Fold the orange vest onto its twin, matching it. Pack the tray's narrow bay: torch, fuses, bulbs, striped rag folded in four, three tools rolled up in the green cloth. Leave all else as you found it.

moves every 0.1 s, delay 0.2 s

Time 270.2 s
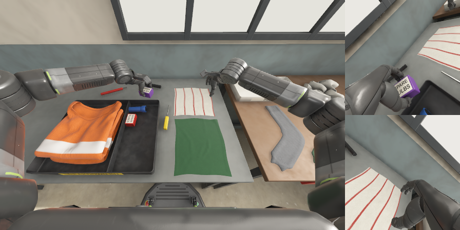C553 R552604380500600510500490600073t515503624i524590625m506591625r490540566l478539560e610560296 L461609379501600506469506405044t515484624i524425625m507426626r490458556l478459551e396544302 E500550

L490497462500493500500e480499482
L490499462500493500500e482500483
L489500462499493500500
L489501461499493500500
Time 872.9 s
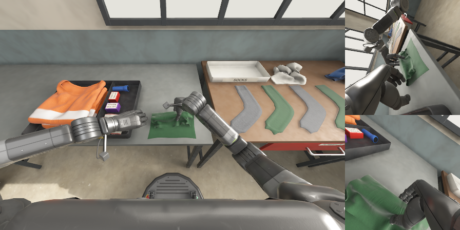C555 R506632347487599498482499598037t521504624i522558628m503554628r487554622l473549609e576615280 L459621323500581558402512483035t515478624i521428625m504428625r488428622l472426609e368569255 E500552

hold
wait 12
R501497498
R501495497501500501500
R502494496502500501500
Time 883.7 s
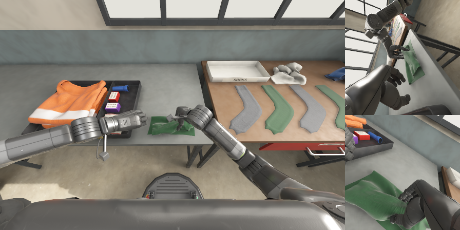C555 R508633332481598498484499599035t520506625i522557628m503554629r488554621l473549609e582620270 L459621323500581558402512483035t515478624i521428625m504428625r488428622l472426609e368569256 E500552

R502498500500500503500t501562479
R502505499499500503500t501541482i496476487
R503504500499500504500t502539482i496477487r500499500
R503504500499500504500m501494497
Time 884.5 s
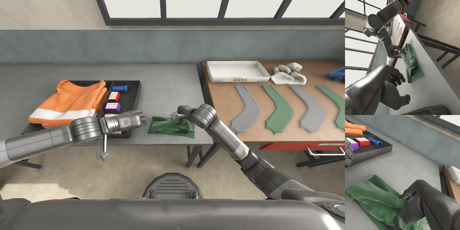C555 R508632333472596497484498599001t515529623i522549625m505540621r488548620l472550609e584620268 L459621323500581558402512483035t515478624i521428625m504428625r488428622l472426609e368569256 E500552

R501500499499500504500r500499500
R501500500499500503500
R501500500r500499499
Rr500499499
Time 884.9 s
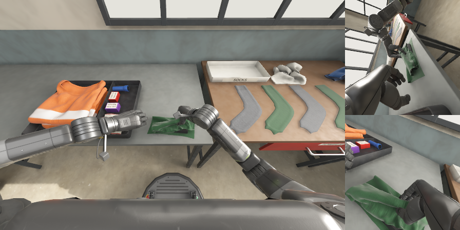C555 R508632333468595497484498599001t515529623i522549625m505540621r488547620l472550609e584621267 L459621323500581558402512483035t515478624i521428625m504428625r488428622l472426609e368569256 E500552

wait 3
R501501500500500498500t504536485i497479489m500499499r500503501l500501500
R500500500500500496500t502519494i499497497m499512502r499511502l498511501
R500500499501500495500t500498500i501518501m498526504r498522503l499522501 L501499500
R500500500501501495500t500488502i500523500m499526503r498523502l501523500
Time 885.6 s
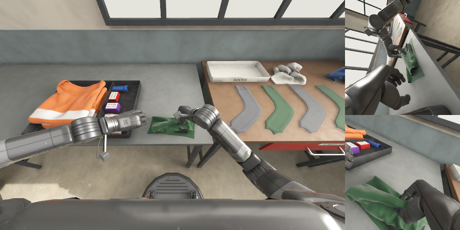C555 R508632333468595497484498599001t515529623i522549625m504540622r488547619l472550609e584621267 L459621323500581558402512483035t515478624i521428625m504428625r488428622l472426609e368569256 E500552

R500499500501501495500t500482503i499523500m501520501r501513500l502515499
R500500500501500495500t499484502i499512499m502512500r501508500l502507499
R500501499501500495500t499489501i500503500
R500501499501500494500t499491500r500503500
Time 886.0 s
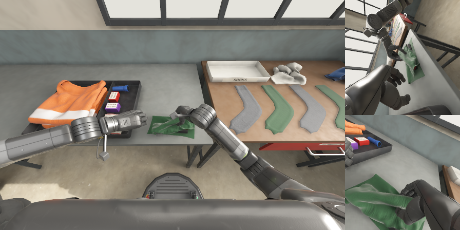C555 R508631333476597498484498599035t516522624i521574625m503570625r487571621l472575610e582620269 L459621323500581558402512483035t515478624i521428625m504428625r488428622l472426609e368569256 E500552

R500501499501500494500
R500501500501500494500t499496500
R501501500501500495500t499499500
R500499499501500495500t500511500i500495500m500498500r500496500l500496500
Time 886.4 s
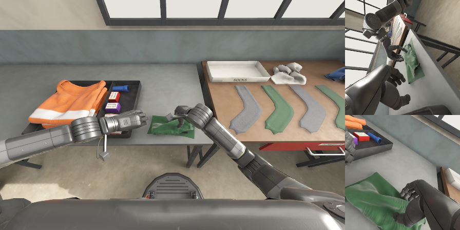C555 R508632333484599499484498599046t515513624i521574625m504575625r488575622l473577609e580620272 L459621323500581558402512483035t515478624i521428625m504428625r488428622l472426609e368569256 E500552

Rt501526496i499489498m500495499r500495500l500495500
R501499500t503537490i499483496m500491498r500495500l500495500
Rt502527492i499486496m500491498r500494500l500494500
Rt501509498i500492499m500494500r500493500l500493500
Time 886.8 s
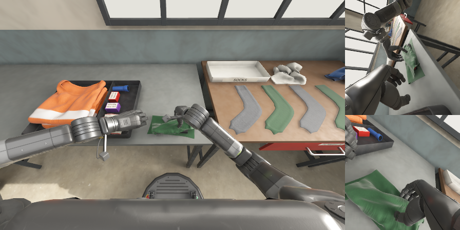C555 R508632332489599500484498599033t515523624i521569625m504572625r488572622l473574609e579619273 L459621323500581558402512483035t515478624i521428625m504428625r488428622l472426609e368569256 E500552

Rt500500501i500495500m500497501r500494500l500494500
Rt499493502i501498500m500499501r500495500l500496500
Rt499492502i500499500m500499500r500495500l500496500
hold
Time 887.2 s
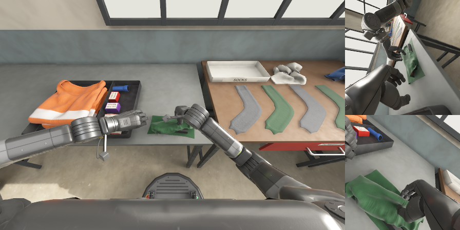C555 R508632333489599500484498599017t516534622i521566625m504567625r488565622l473566609e579619273 L459621323500581558402512483035t515478624i521428625m504428625r488428622l472426609e368569256 E500552

hold
hold
hold
hold
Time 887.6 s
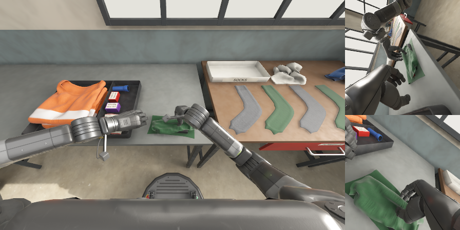C555 R508631333489599500484498599022t516528624i521565625m504566625r488560622l473562609e579619273 L459621323500581558402512483035t515478624i521428625m504428625r488428622l472426609e368569256 E500552

R501498500500500499500
R501495500500500498500
R500490501500500497500
R500486501500500497500t500498500i500504500m500504500r500510500l500509500
R500484501500500497500t500493500i500509500m500509500r500514500l499513500
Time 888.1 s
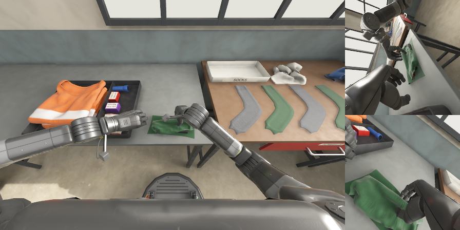C555 R508631333491600500484499599024t515526624i521565625m504566625r488560622l473562609e579619274 L459621323500581558402512483035t515478624i521428625m504428625r488428622l472426609e368569256 E500552

R501485501500500496500r500511500l500513500
R501485501500500496500r500506500
R501485501500500496500
R501487501500500497500
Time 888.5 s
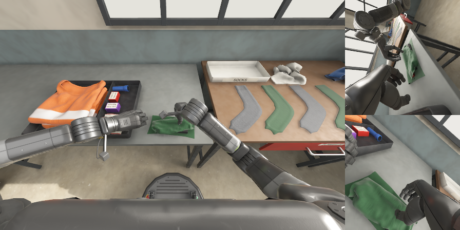C555 R508625333496600500484499599038t515520624i521573625m504574625r487573622l472575610e575616279 L459621323500581558402512483035t515478624i521428625m504428625r488428622l472426609e368569256 E500552

R501491500500500498500
R501495500
hold
hold
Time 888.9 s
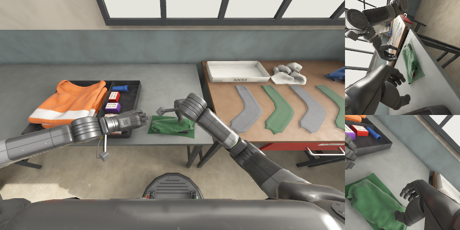C555 R508620333500600500484500599040t515519624i521574625m504575625r487575622l472577610e574614282 L459621323500581558402512483035t515478624i521428625m504428625r488428622l472426609e369569256 E500552

hold
R505499498t500499500i500501500m500501500r500501500l500501500
R510500496
R516501493500501500500
R520502491500502500500i500501500
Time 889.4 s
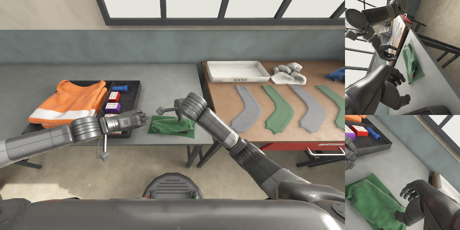C555 R509620333500600500484500599040t515519624i521574625m504575625r487575622l472577610e574614282 L459621323500581558402512483035t515478624i521428625m504428625r488428622l472426609e369569256 E500552

R522503490500503500500
R523504490e521500489
R522505490500502499500e521500487
R522508491500502500500e520501485
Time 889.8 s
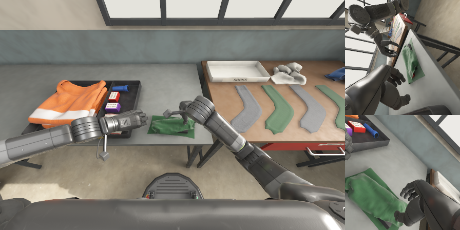C555 R517621330500600500487500599042t515518624i521575625m504576625r487576622l472578610e582616277 L459621323500581558402512483035t515478624i521428625m504428625r488428622l472426609e368569256 E500552

R519512492500502500500e518502482
R516515493499502500500
R511514494
R507512496500501500500
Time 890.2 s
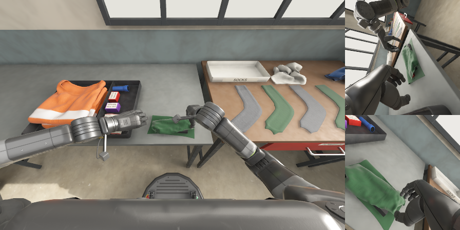C555 R525625326500600500489500599042t515518624i521575625m504576625r487576622l472578610e589616270 L459620323500581558402512483035t515478624i521428625m504428625r488428622l472426609e368569256 E500552

R504507498
hold
hold
hold
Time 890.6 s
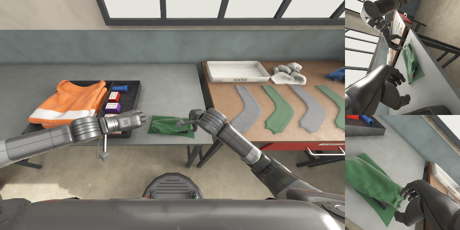C555 R527629325500600500491500600042t515518624i521575625m504576625r487576622l472578610e591617267 L459621323500581558402512483035t515478624i521428625m504428625r488428622l472426609e368569256 E500552

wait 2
R501501500
R501504500
R501506500
R501506500
R501505501
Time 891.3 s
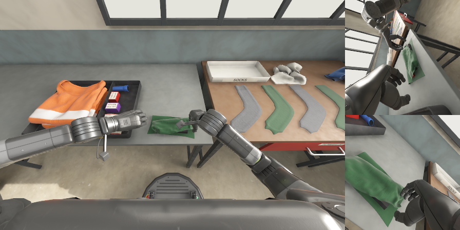C555 R527630325500600500491500600042t515518624i521575625m504576625r487576622l472578610e592617267 L459621323500581558402512483035t515478624i521428625m504428625r488428622l472426609e368569256 E500552

R501505501
R501505500
R501505500
R501506500
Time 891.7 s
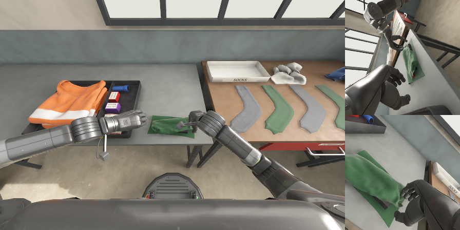C555 R527633325500600500491500600042t515518624i521575625m504576625r487576622l472578610e592617266 L459621323500581558402512483035t515478624i521428625m504428625r488428622l472426609e368569256 E500552

R501505500
R500503500
hold
hold
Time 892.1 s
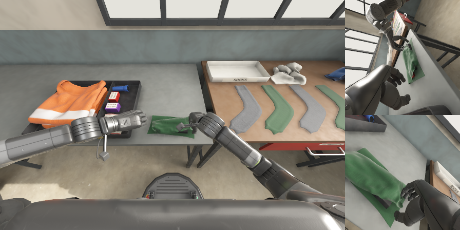C555 R527635325500600500491500600042t515518624i521575625m504576625r487576622l472578610e593618264 L459621323500581558402512483035t515478624i521428625m504428625r488428622l472426609e368569256 E500552

hold
Ri501500500
Ri501500501
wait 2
Ri500499500
hold
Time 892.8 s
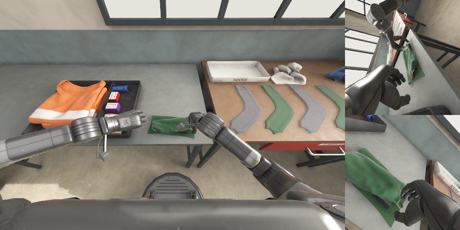C555 R527635325500600500491500600042t515518624i521575626m504576625r487576622l472578610e592618264 L459621323500581558402512483035t515478624i521428625m504428625r488428622l472426609e368569256 E500552

hold
R500501500
R499502499501500501500
R499502499i500500499
R500501499
R500501499
hold
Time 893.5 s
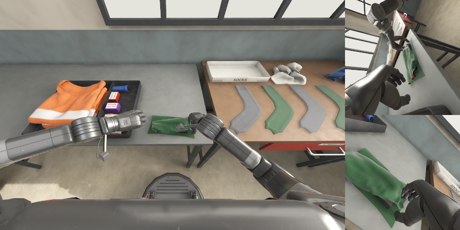C555 R527636325500600501491499600042t515518624i521575625m504576625r487576622l472578610e592618263 L459621323500581558402512483035t515478624i521428625m504428625r488428622l472426609e368569256 E500552

hold
hold
Rt500504500i500496500m500496500r500494500l500497500
hold
Rt500504500i500496500m500496500r500494500l500497500
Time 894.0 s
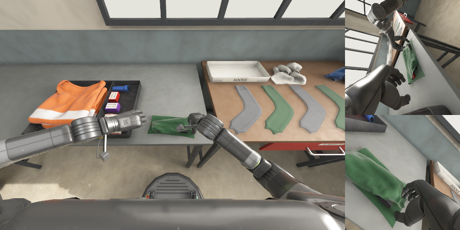C555 R527636325500600501491499600042t515519624i521575625m504575625r487575622l472578610e592618263 L459621323500581558402512483035t515478624i521428625m504428625r488428622l472426609e368569256 E500552

Rt500503500i500496500m500496500r500494500l500497500
Rt500503500m500496500r500494500l500496500
Rt500503500i500496500m500496500r500494500l500496500
Rt500503500i500496500m500496500r500494500l500496500
